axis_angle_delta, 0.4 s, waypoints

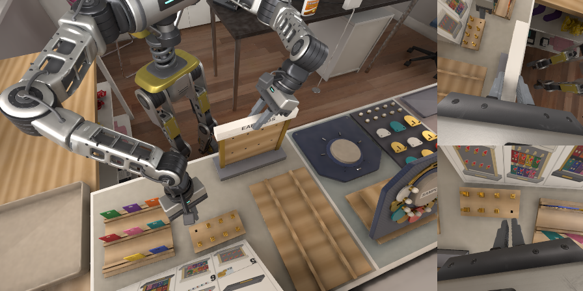R 510 -388 897, 25 -13 -96, -23 -97 7, 9. L 500 -98 1049, -25 -44 -86, -87 49 0, 26. Base. Camera 677 -439 1491, -38 40 -83, 76 65 -3

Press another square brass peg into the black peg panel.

right position: 5.7 -3.5 -0.8; rotation: 0.30 0.15 -0.94 16.0; gripper: 0.9
left position: 0.1 0.1 -0.4; rotation: 0.88 -0.10 0.46 0.8; gripper: 0.0
base: 0.0 0.0 0.0
